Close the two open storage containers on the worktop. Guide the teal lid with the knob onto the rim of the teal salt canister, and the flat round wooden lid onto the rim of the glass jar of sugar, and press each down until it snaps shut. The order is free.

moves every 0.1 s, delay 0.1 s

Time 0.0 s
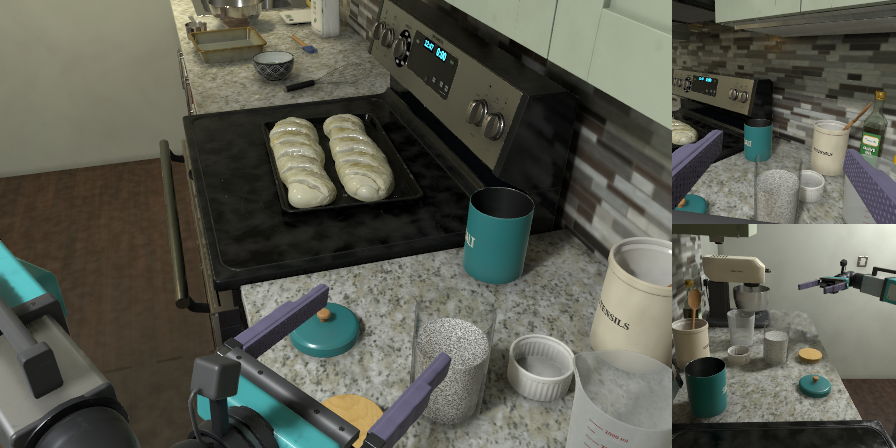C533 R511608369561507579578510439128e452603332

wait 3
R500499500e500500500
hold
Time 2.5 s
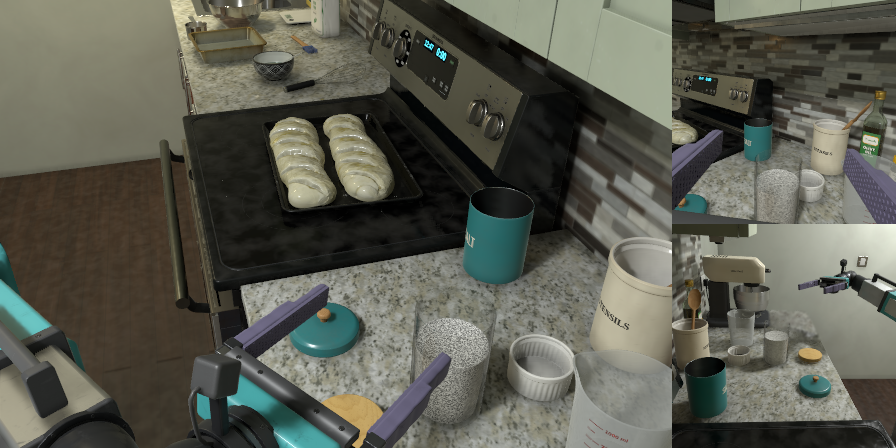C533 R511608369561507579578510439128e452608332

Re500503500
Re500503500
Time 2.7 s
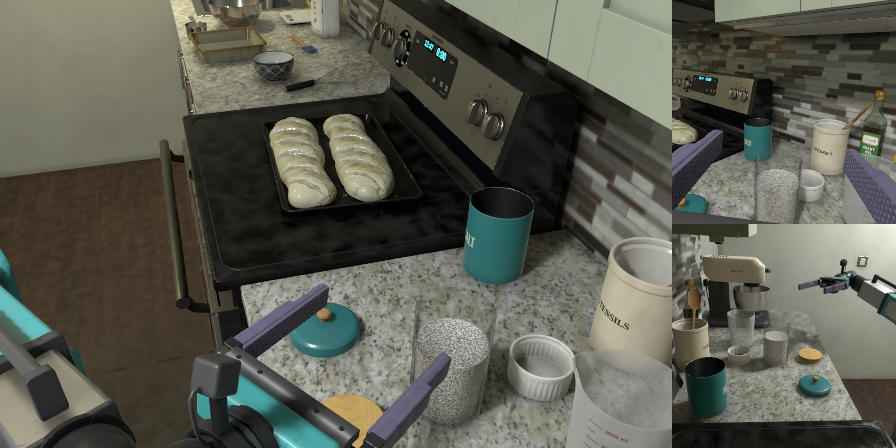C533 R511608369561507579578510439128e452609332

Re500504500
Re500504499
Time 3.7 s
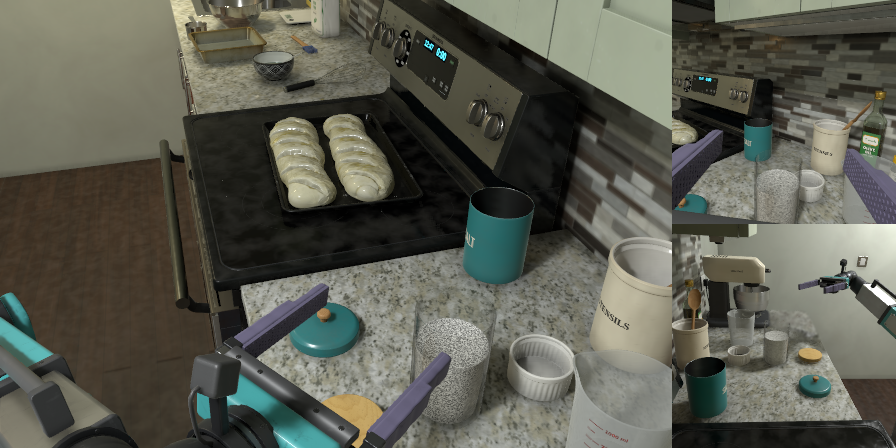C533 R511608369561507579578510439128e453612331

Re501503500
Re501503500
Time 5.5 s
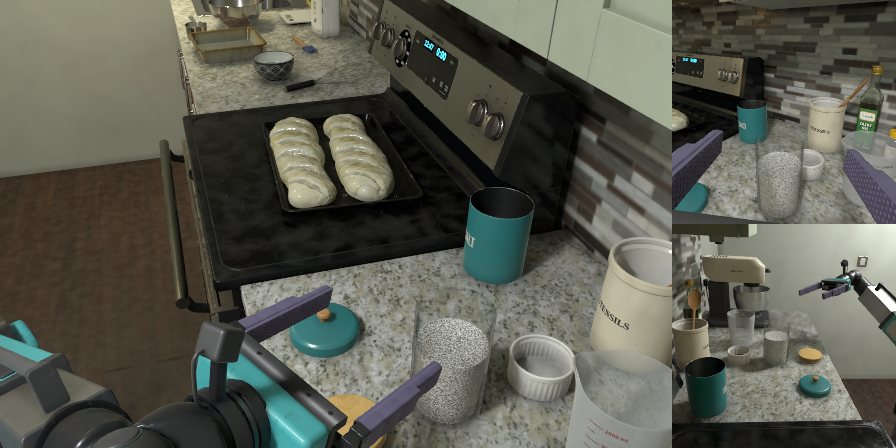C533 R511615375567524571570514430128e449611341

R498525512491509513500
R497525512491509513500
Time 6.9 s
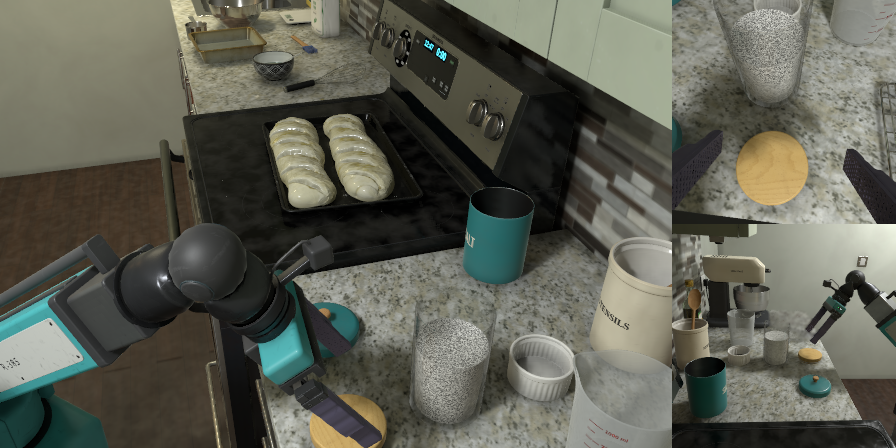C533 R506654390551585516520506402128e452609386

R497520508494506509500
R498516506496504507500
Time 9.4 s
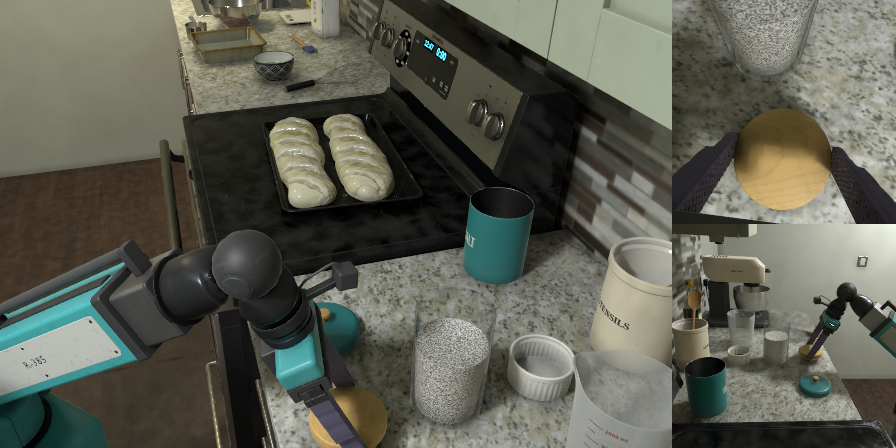C533 R505664392540591505511500401098e458612395

R504450499500498499500
R507448500500497499500
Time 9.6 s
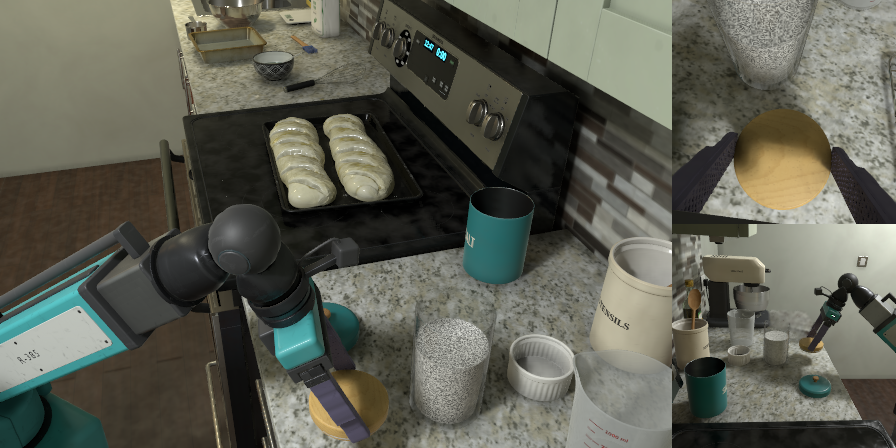C533 R506654392541591505513500401098e459603395

R512449502500496499500
R518452505500496498500
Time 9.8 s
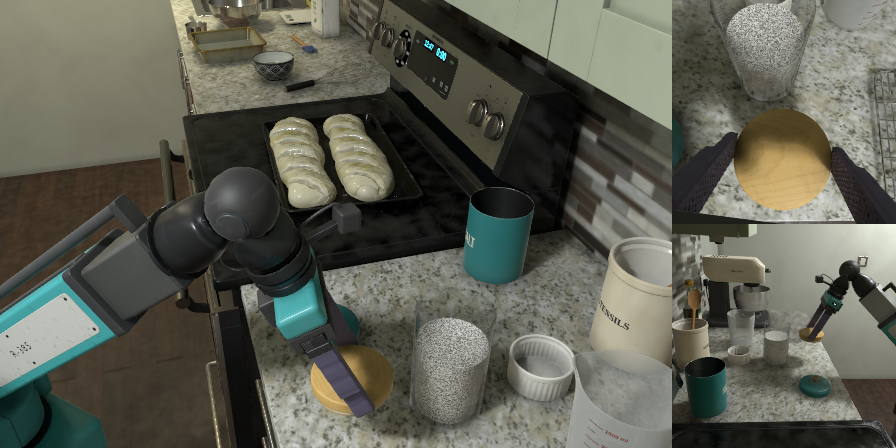C533 R508643392541591506515500401098e461593394

R525456510500495499500
R533465515500493500500
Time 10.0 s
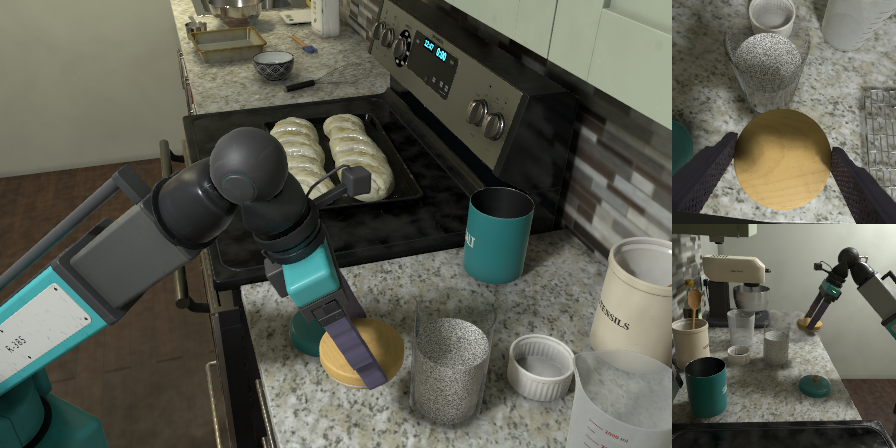C533 R512633393542590507518499402098e466584394

R540477518500492501500
R542491520500493501500
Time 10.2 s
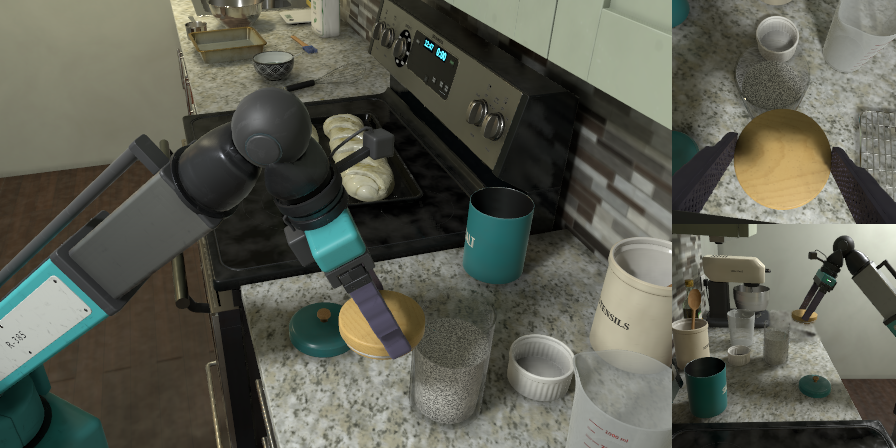C533 R517627396541591509522499403098e471580395

R540500521500495501500
R533506518500497500500
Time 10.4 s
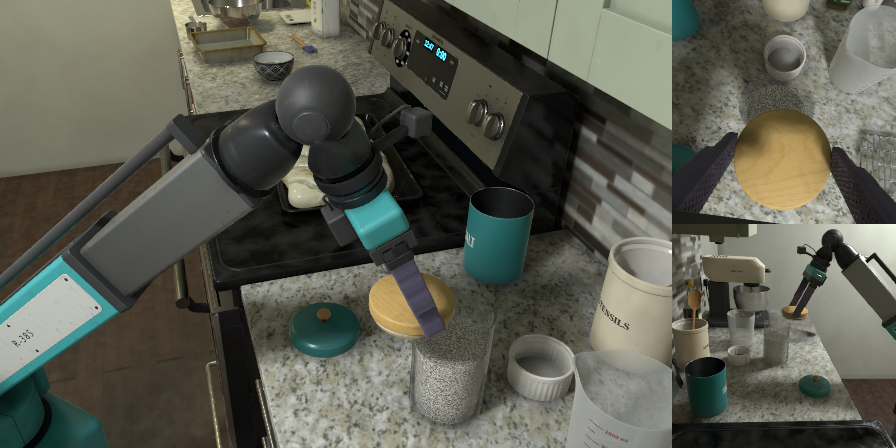C533 R529625401539591511528500404098e485577398

R526508514500498500500
R518506510
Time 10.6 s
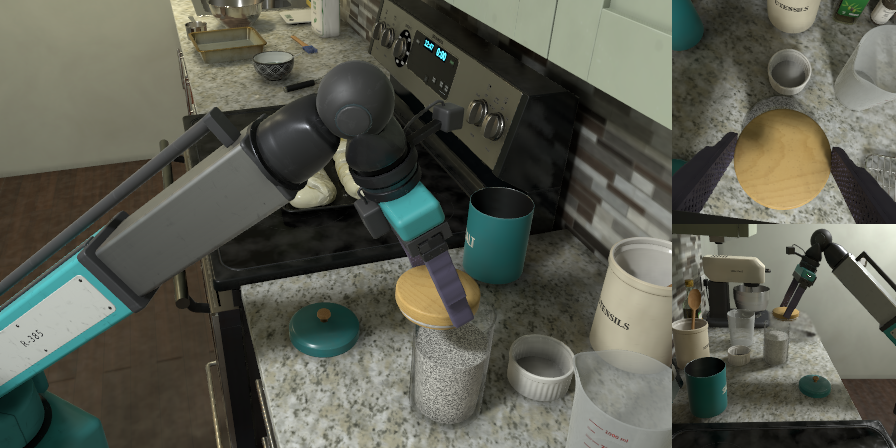C533 R535626405538592512530500405098e490578401

R511504506
R505502502
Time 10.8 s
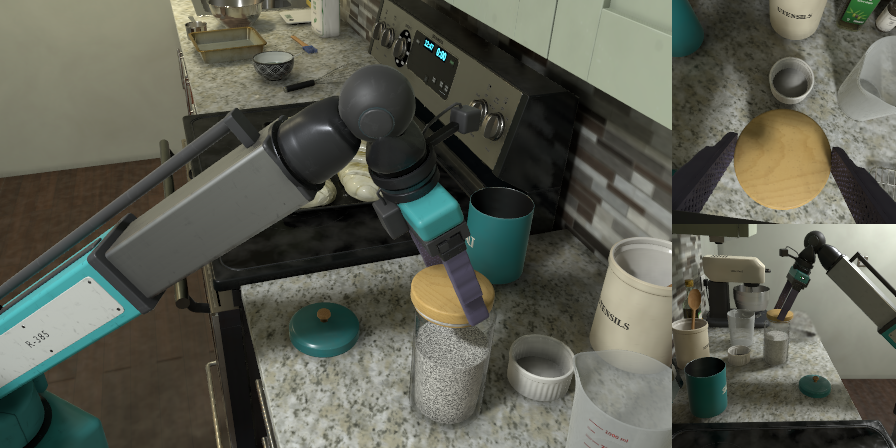C533 R538627406538592512531500405098e492578402

hold
hold
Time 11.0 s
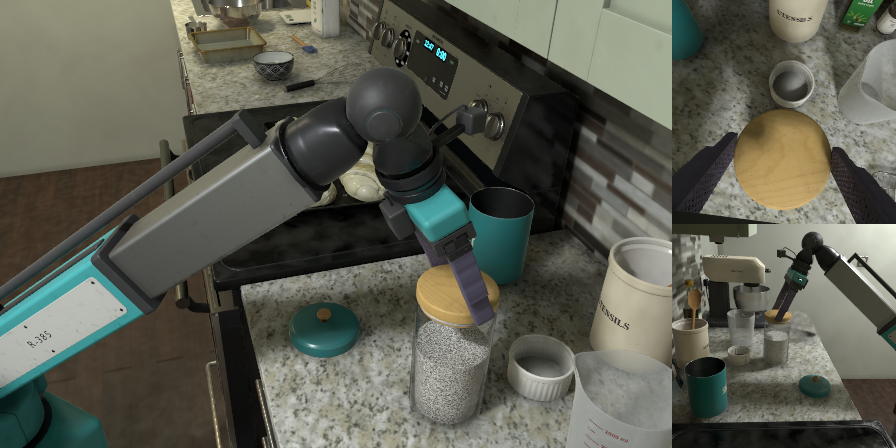C533 R539628407538592512531500405098e493579402

hold
R500501501
R500503501
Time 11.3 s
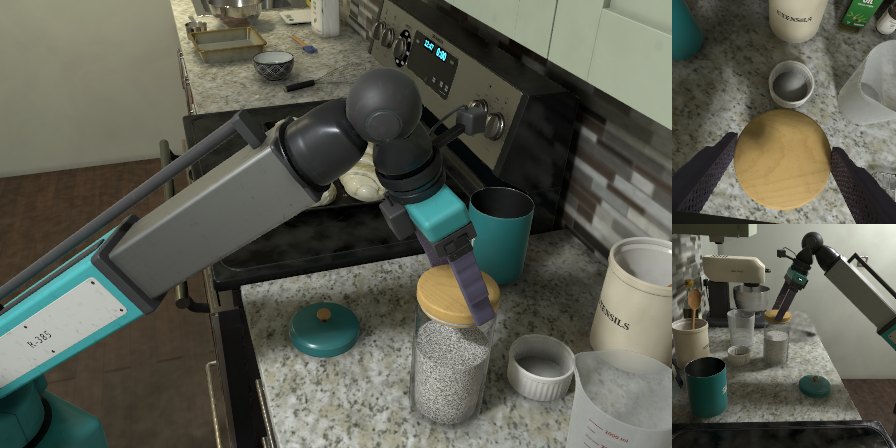C533 R539628407538592512531500405098e493579402

R500504501
R500504500
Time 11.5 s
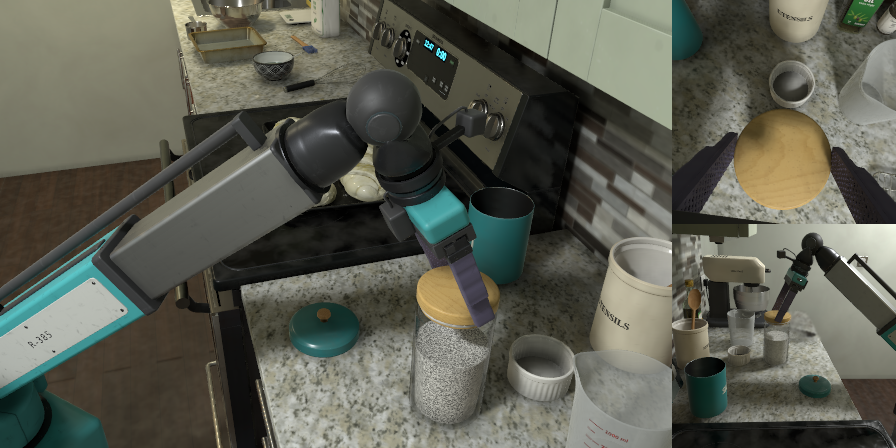C533 R539629407538592512531500405098e493580402

R500505500
R500505500
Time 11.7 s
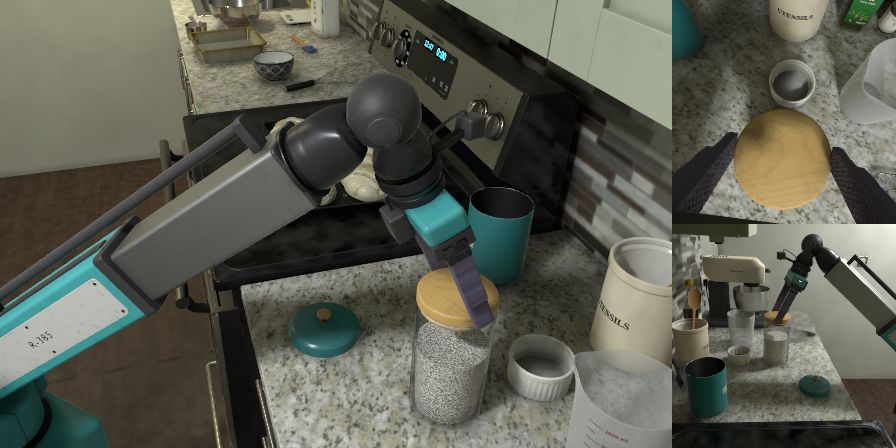C533 R539630407538592512531500405098e493581402

R500505500
R500504500
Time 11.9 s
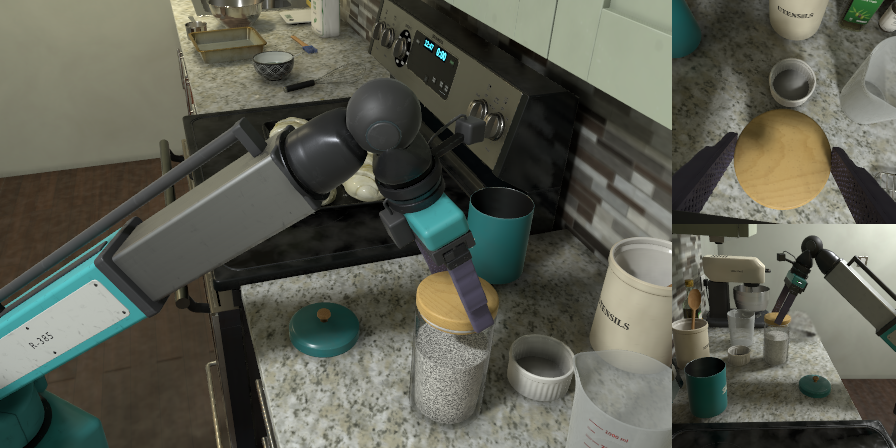C533 R539631407538592512531500405098e493582402

R500505500
R500505500
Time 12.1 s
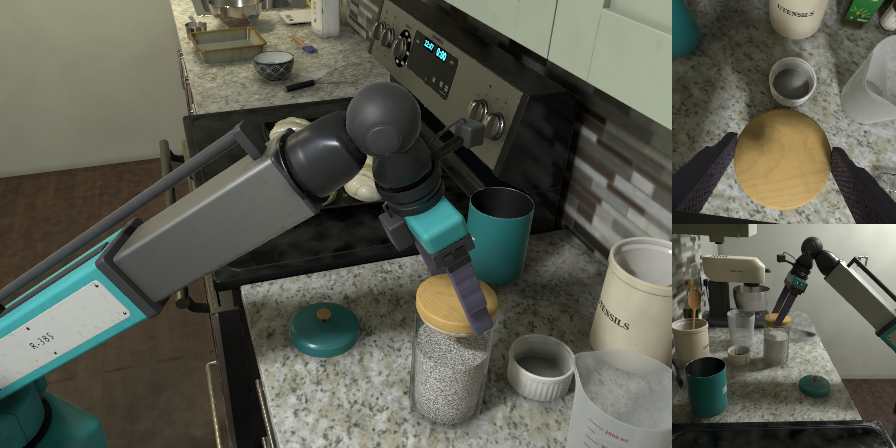C533 R539632407538592512531500405098e493583402

R500505501
R500505501
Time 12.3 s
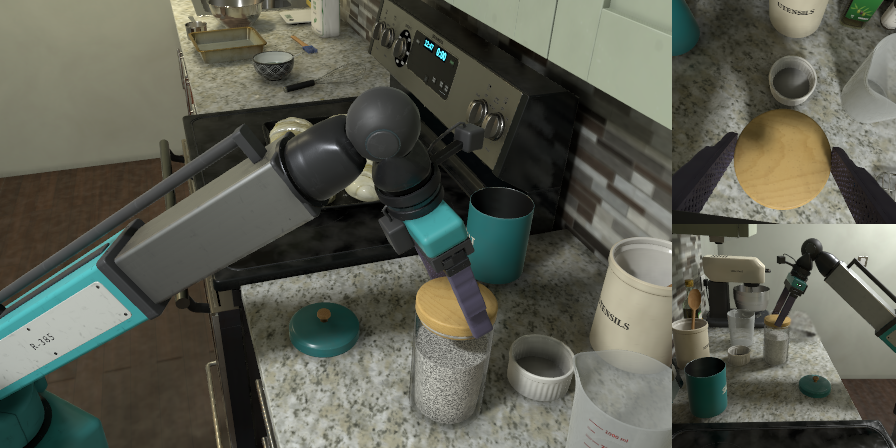C533 R539633407539591512531500405098e493584402

R500506501
R500508501
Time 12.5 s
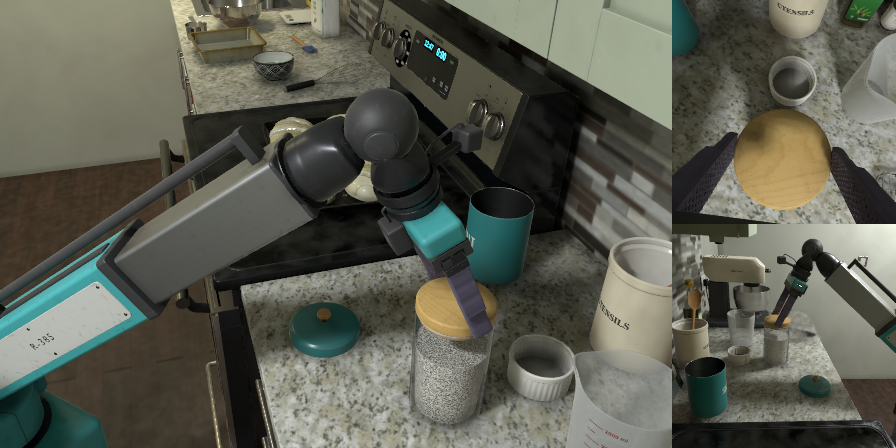C533 R539633407539591512531499405098e492584402

R500508501
R500508501500499501500
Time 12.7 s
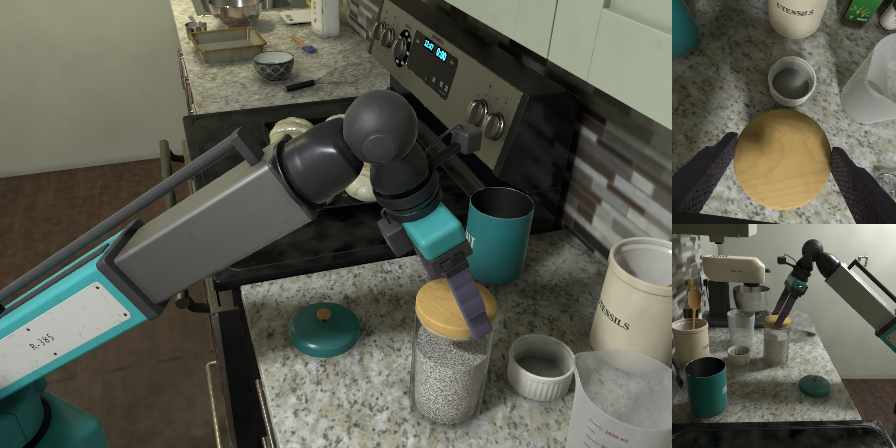C533 R539633407540591512530499405098e492584402

R500508501
hold
hold
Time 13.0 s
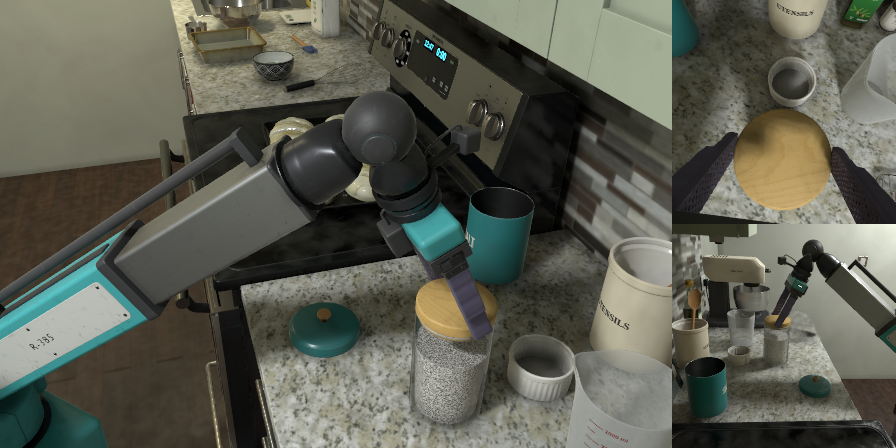C533 R539633407540591512531499405098e492584402

R500505501
R500502501500500501522
hold
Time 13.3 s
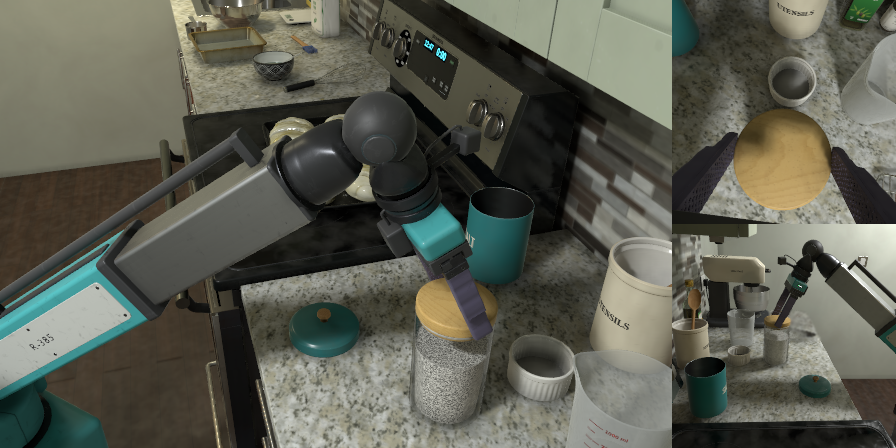C533 R539633407540591512531499405098e492584402

R500501501
hold
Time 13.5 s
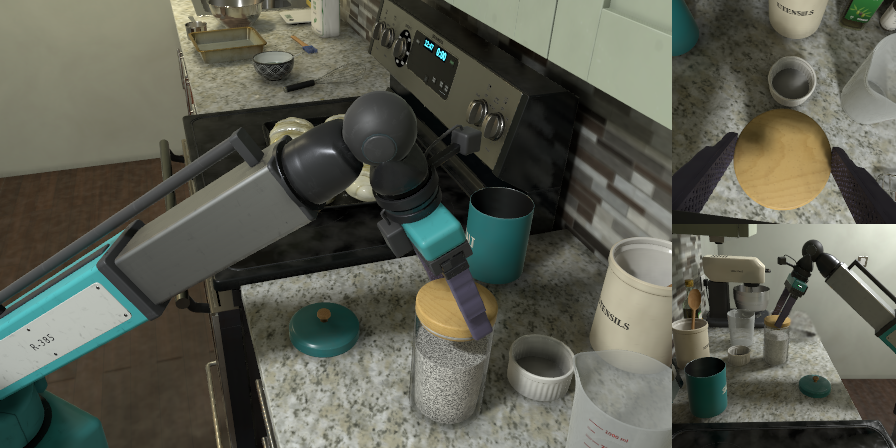C533 R539633407539591512531499405098e492584402

hold
R500501500
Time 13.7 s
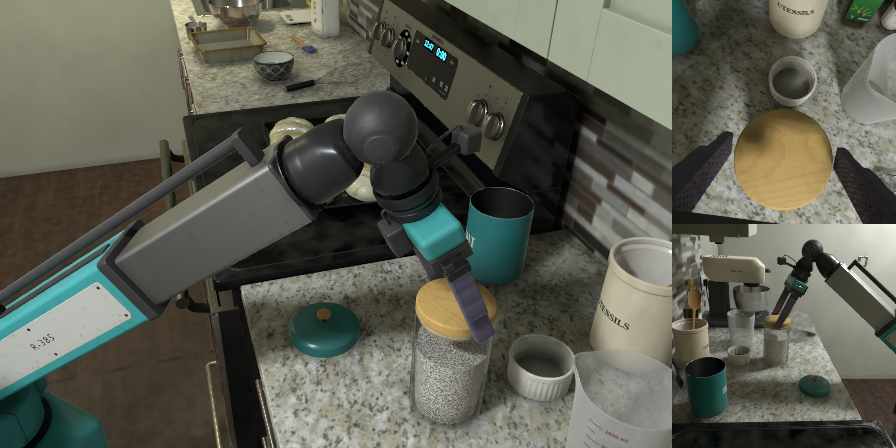C533 R539634407539591512531499405118e492584402

R499499500
R496493499500499500500
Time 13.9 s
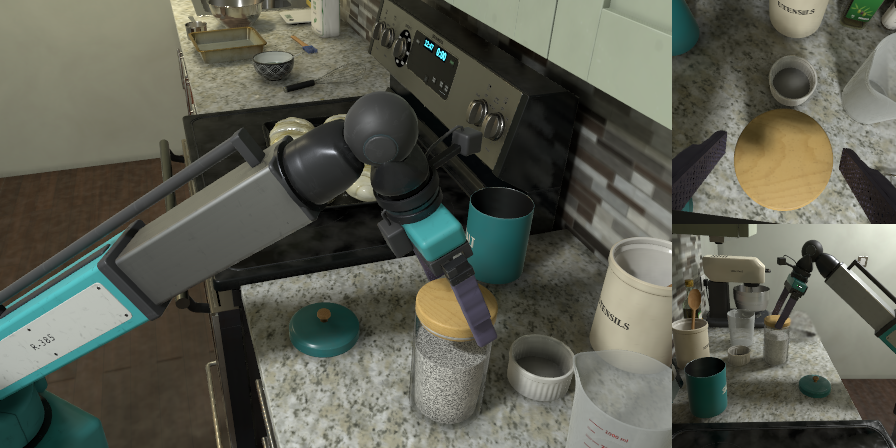C533 R539634407539591512531500405120e492584402

R492485499500498500500
R484477500500495499500
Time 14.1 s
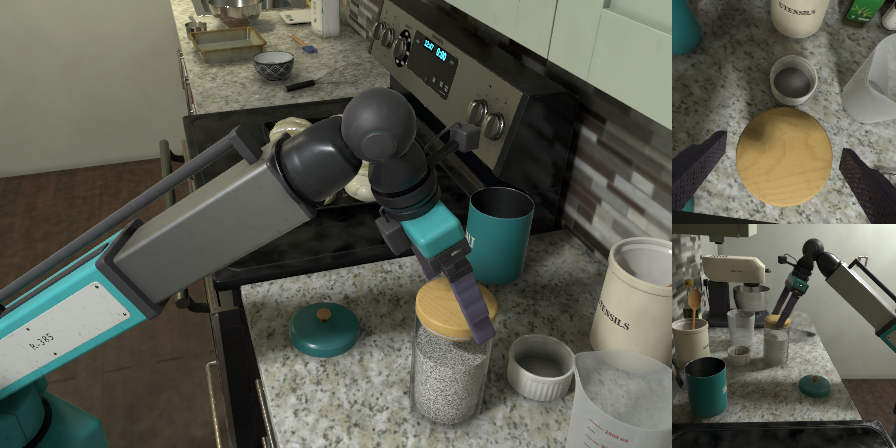C533 R538631407539591513532500405120e491582401

R477473504500493498500
R468478512500490496500
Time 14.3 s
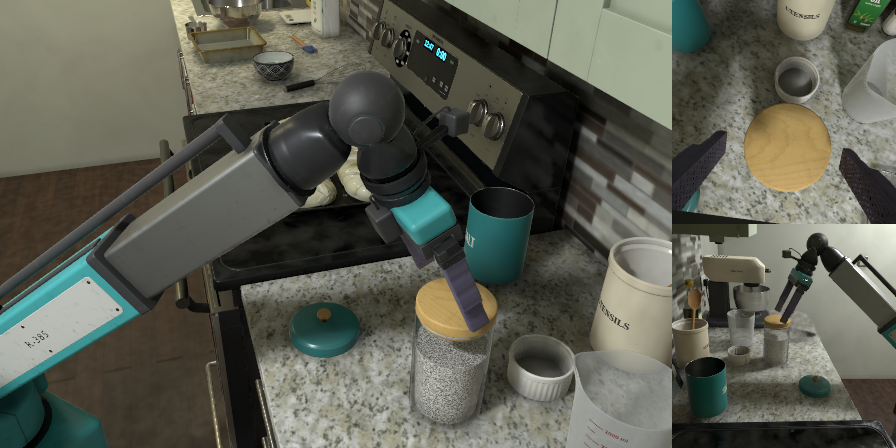C533 R533625407540591515537499407120e486577401

R462487520499488495482
R461500527499486495500
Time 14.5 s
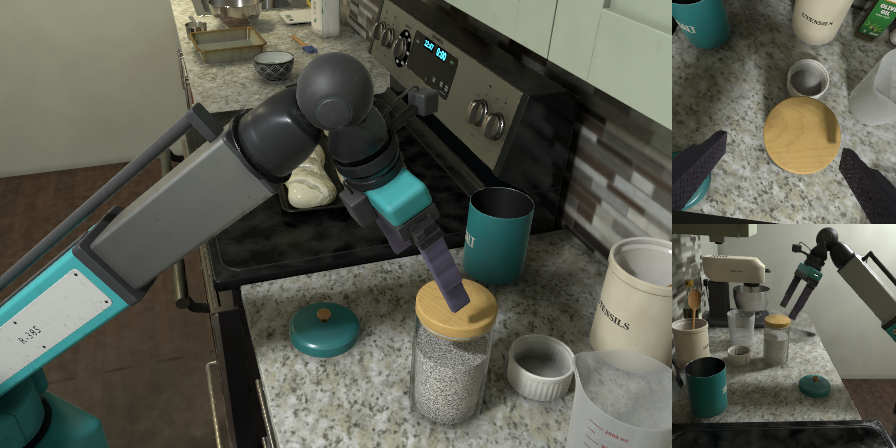C533 R525622411542589518545497411120e477576403

R464511531500486496463
R467520531502486497500
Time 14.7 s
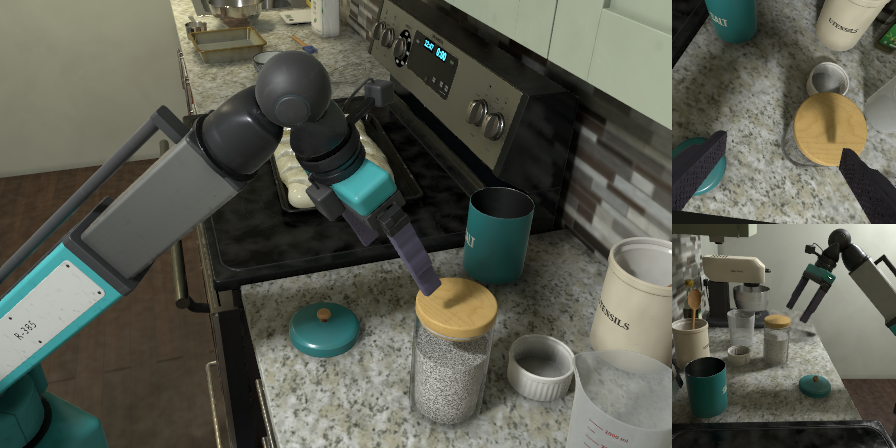C533 R517624418543588522554495416119e469579406

R469525532503486498460
R472529532503486499468
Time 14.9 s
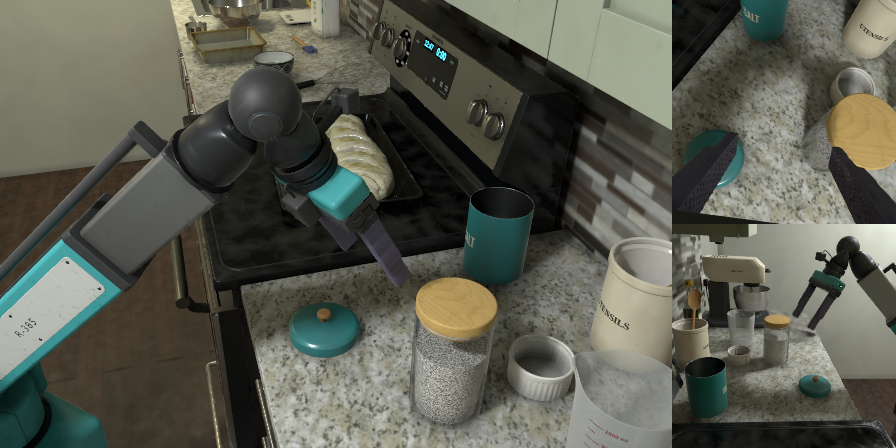C533 R512628423542587526560495420086e466582407

R475532531504486499468
R477535529504486500500
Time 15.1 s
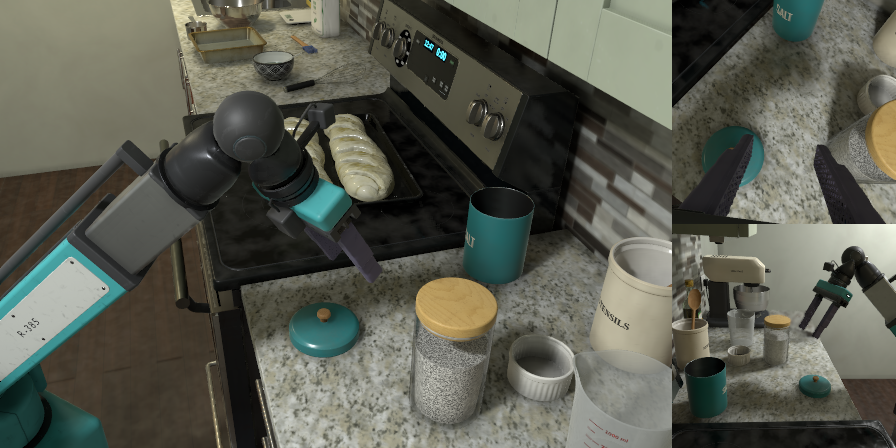C533 R505636431540585534570496429046e458593410

R480537527504487500500
R485537524504488500500
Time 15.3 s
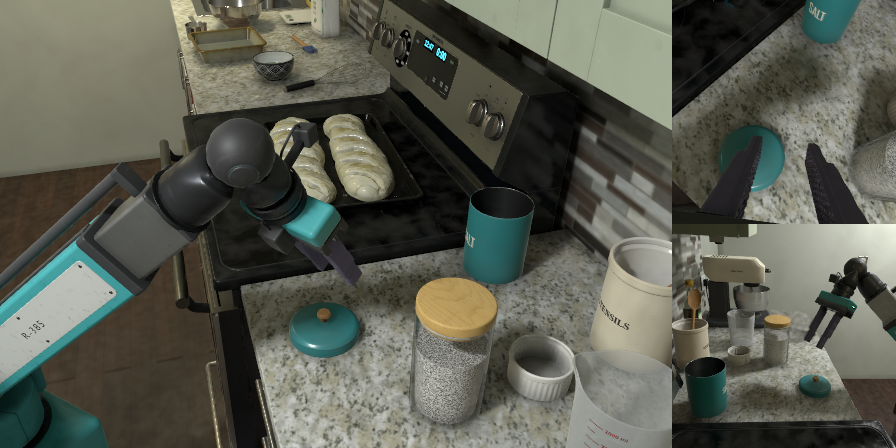C533 R500644437536584540577498436046e456601412

R489534519503490500500
R493528513502493501500
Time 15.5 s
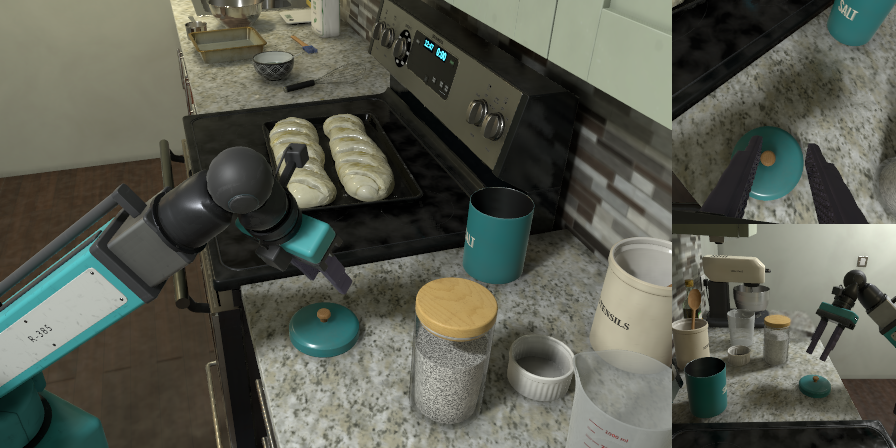C533 R498651441533583545581499442046e455609413

R496522509501495500500
R499512504
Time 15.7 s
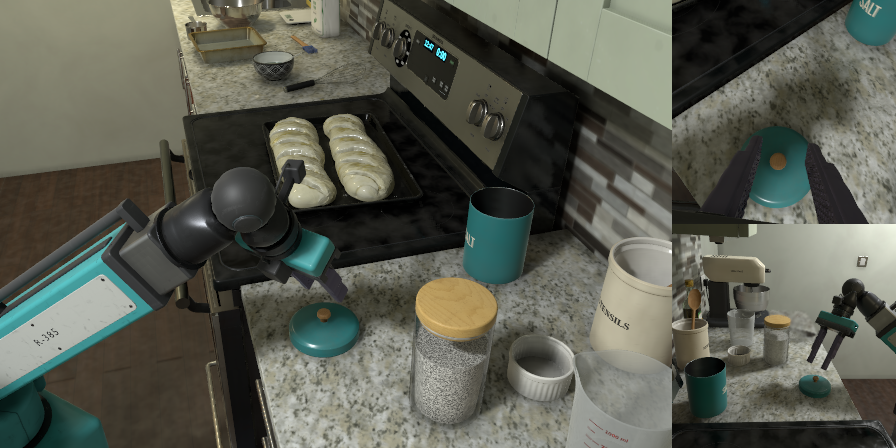C533 R497655443531583546583500444046e455611413

R500504501500499500500
R500500500
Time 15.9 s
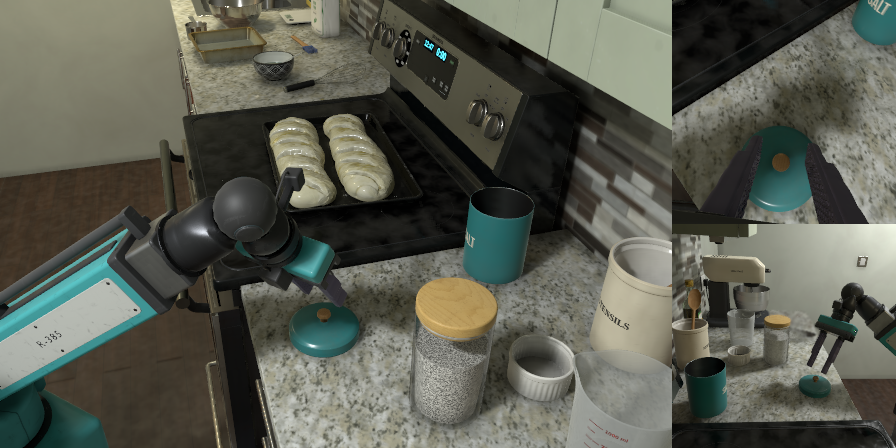C533 R497658444531583547584499446046e455614414

hold
R500501500
R500509500
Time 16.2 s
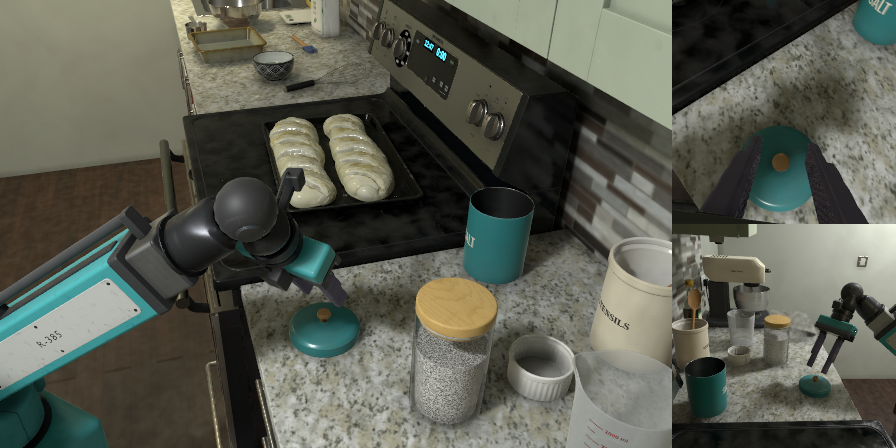C533 R497658444531583547584500446046e455614414

R500517500500500501494
R500520500
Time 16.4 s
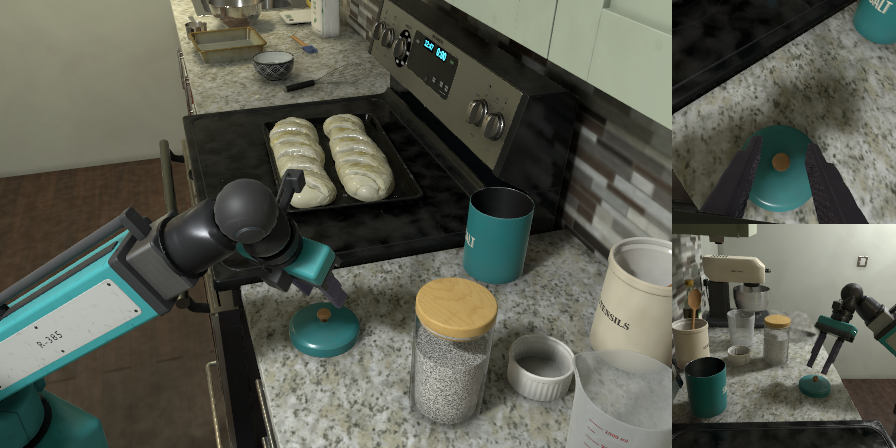C533 R497660444531583547584500446046e455617414

R501517500500501500488
R500513500
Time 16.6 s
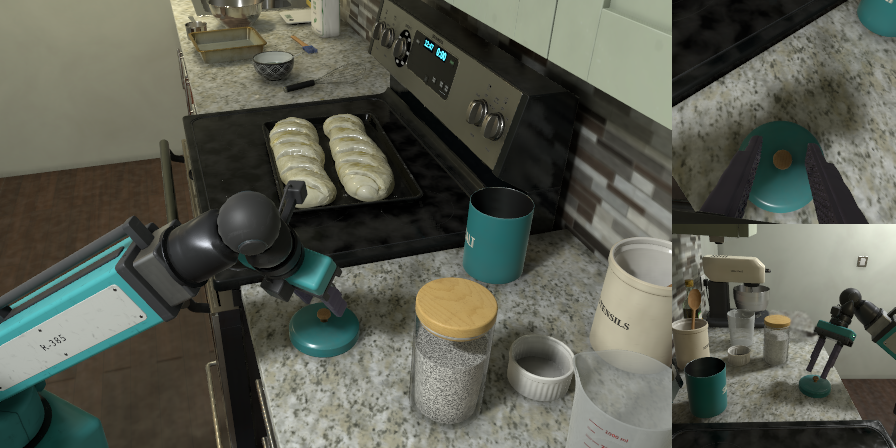C533 R497664444530583547584500446046e455621414

R500509500
R500505500
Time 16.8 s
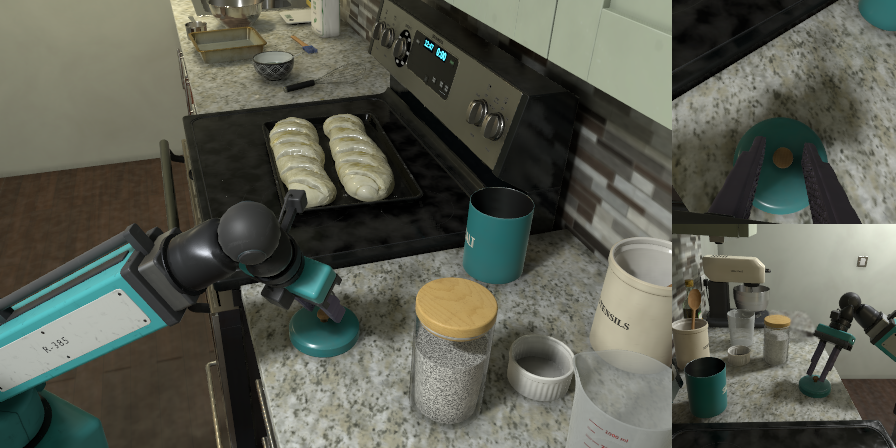C533 R497667444531583547583500445034e454622414

hold
hold
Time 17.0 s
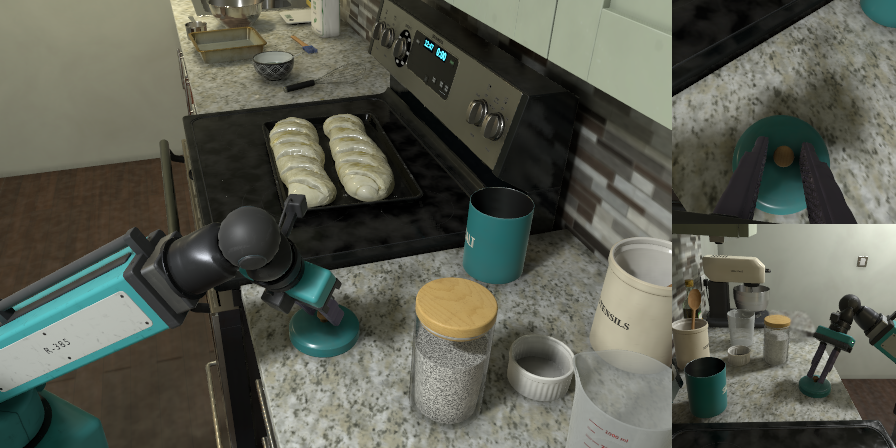C533 R497668444531583547583500445034e454623414

R500499500500500501466
hold
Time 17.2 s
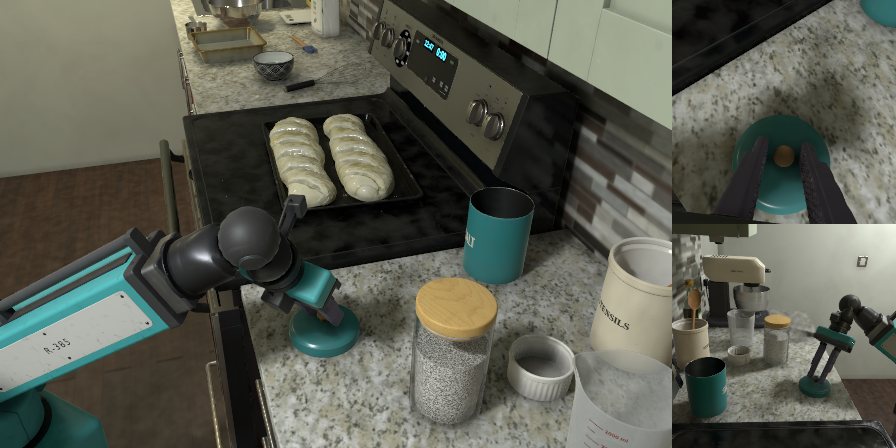C533 R497668444531583547583500445034e454623414

hold
hold
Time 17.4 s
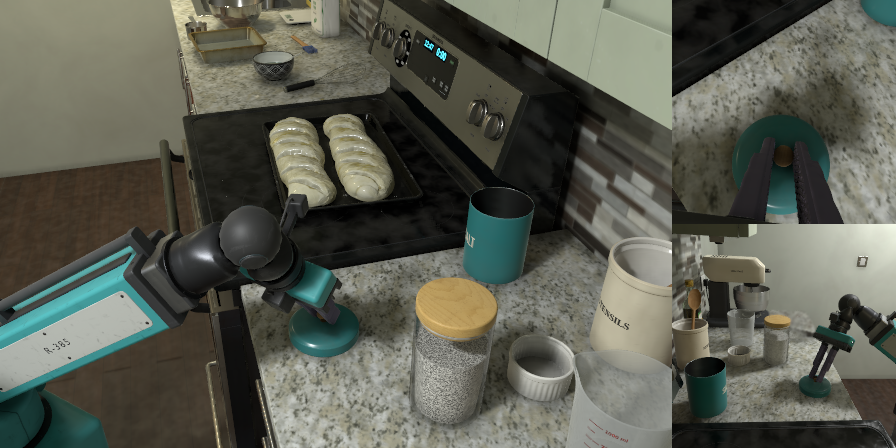C533 R497667444530583547583501445020e455622414

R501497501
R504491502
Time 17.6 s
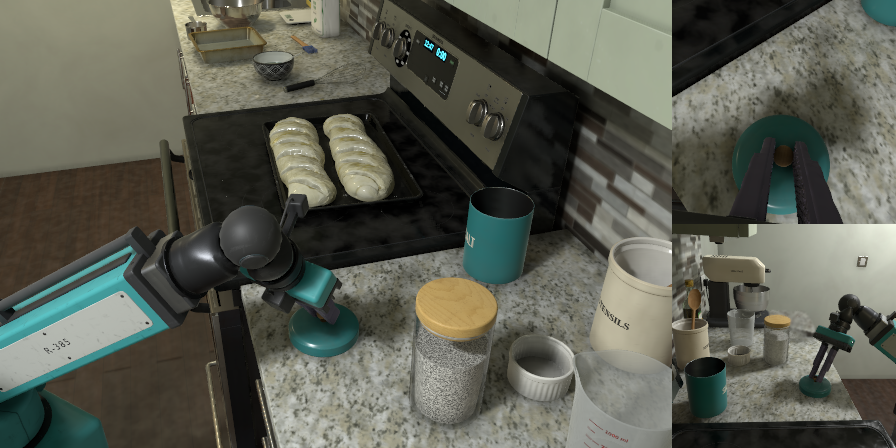C533 R497667444530583547583501445020e455622414

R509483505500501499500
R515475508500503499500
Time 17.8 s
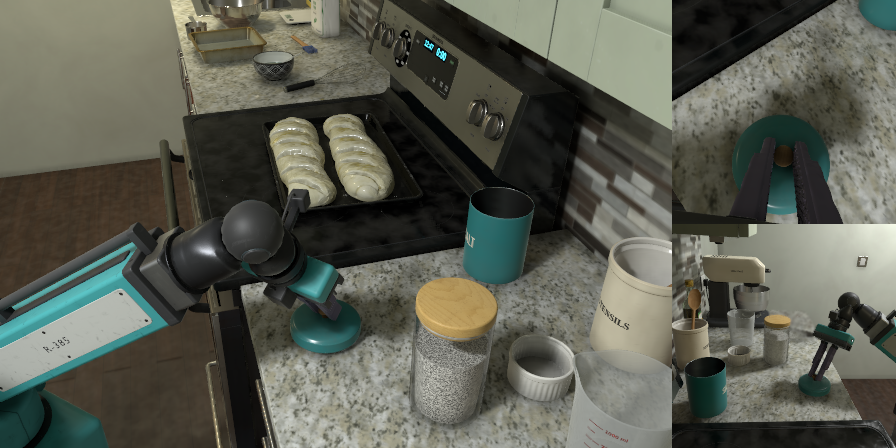C533 R498665444530583547583501445020e455621414

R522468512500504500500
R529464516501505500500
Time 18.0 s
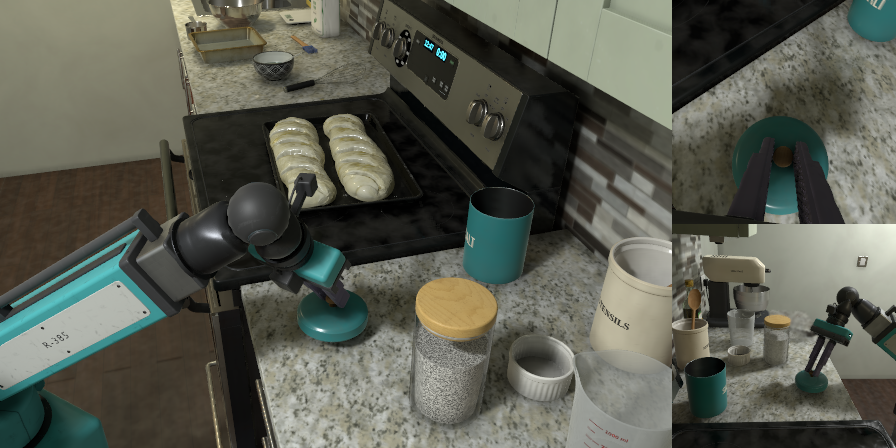C533 R502659446532583546582500443022e458617416

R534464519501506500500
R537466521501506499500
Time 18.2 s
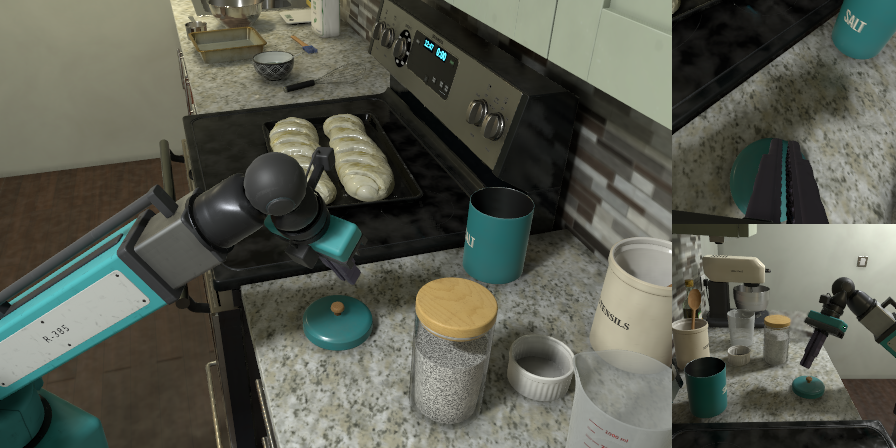C533 R510649451534583545579501439000e466606421

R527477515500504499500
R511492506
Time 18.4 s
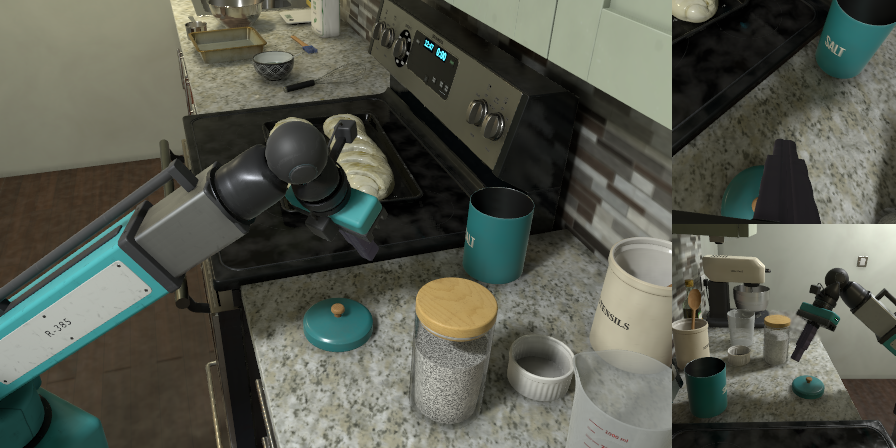C533 R517644454536583543577500436000e472600424

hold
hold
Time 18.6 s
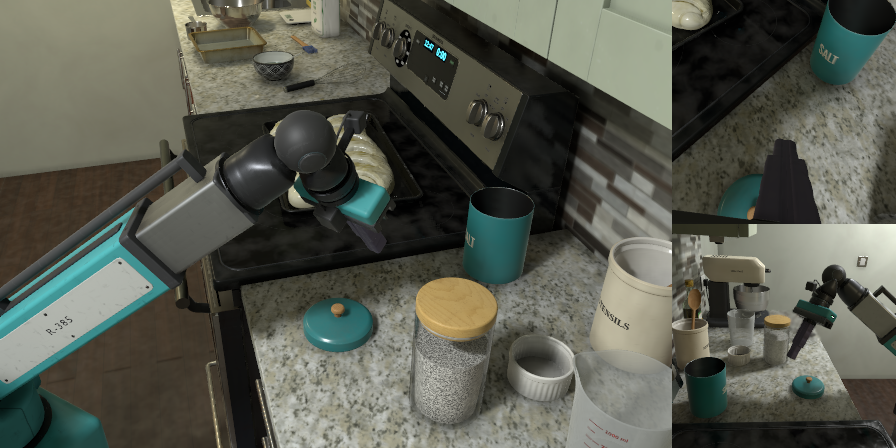C533 R517643455536583543577500436000e472600425

R496503497500500500523
R490508494500501500540
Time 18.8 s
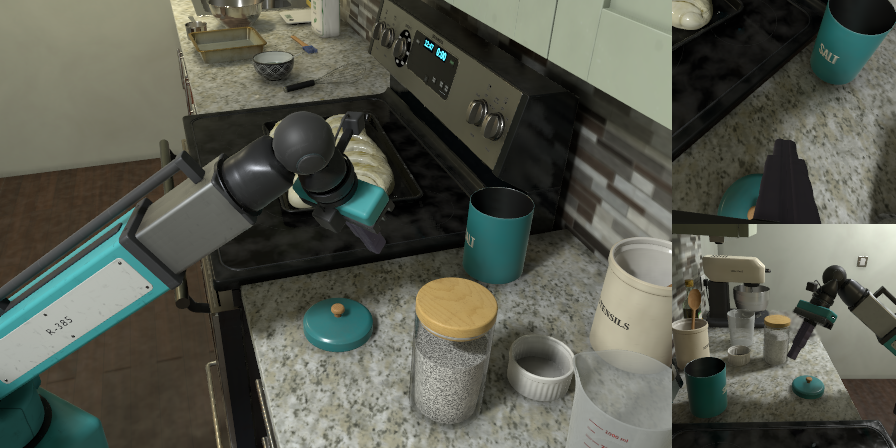C533 R516644454536583543577500436000e471601424

R483514491500501500540
R479519488500502500540
